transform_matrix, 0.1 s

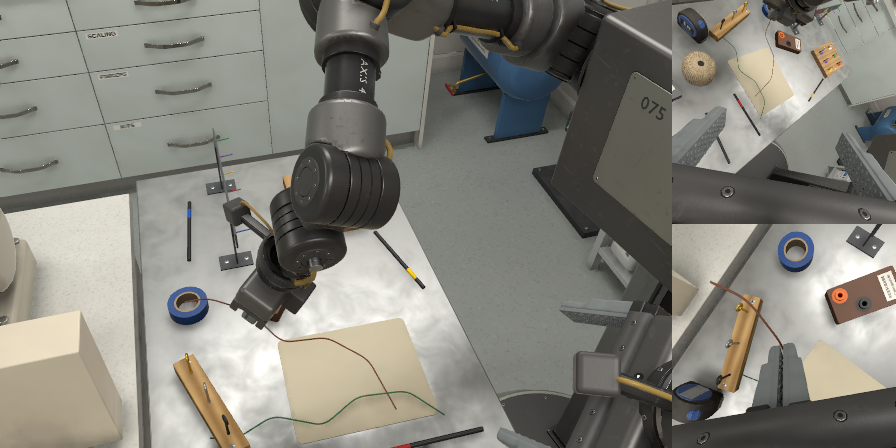R 607 -168 1023, 25 -33 -91, -79 -61 0, 2. L 445 151 1219, 7 -73 -68, -79 -46 41, 110. Camera 723 331 1665, -31 -65 -70, -91 42 0
right matrix: 0.555 -0.792 0.255 0.607 -0.720 -0.610 -0.331 -0.168 0.418 0.000 -0.909 1.023; gripper: 0.002
left matrix: 0.615 -0.785 0.068 0.445 -0.506 -0.460 -0.730 0.151 0.604 0.415 -0.681 1.219; gripper: 0.110

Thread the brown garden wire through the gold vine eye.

right matrix: 0.553 -0.797 0.241 0.606 -0.731 -0.604 -0.319 -0.166 0.400 0.001 -0.917 1.018; gripper: 0.004
left matrix: 0.615 -0.785 0.068 0.445 -0.506 -0.460 -0.729 0.151 0.604 0.414 -0.681 1.220
